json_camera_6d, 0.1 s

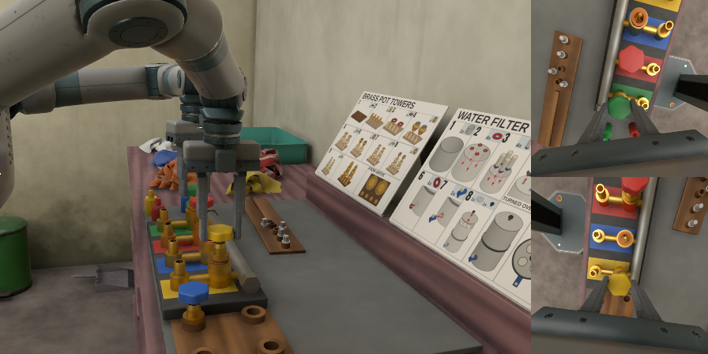R -82 100 878, -4 97 24, 96 -3 28, 50. L -170 29 1164, -4 97 24, -79 11 -61, 50. Base. Camera 1277, 4 -97 -25
{"right": {"position": [-0.082, 0.100, 0.878], "rotation": [-0.276, -0.245, 0.930, 0.960, -0.028, 0.278], "gripper": 0.050}, "left": {"position": [-0.170, 0.029, 1.164], "rotation": [0.614, 0.214, -0.760, -0.788, 0.113, -0.605], "gripper": 0.050}, "base": [0.000, 0.000, 0.000]}

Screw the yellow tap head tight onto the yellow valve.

{"right": {"position": [-0.082, 0.101, 0.879], "rotation": [-0.373, -0.240, 0.896, 0.927, -0.055, 0.371], "gripper": 0.040}, "left": {"position": [-0.171, 0.028, 1.165], "rotation": [0.669, 0.210, -0.713, -0.742, 0.141, -0.655], "gripper": 0.040}, "base": [0.000, 0.000, 0.000]}
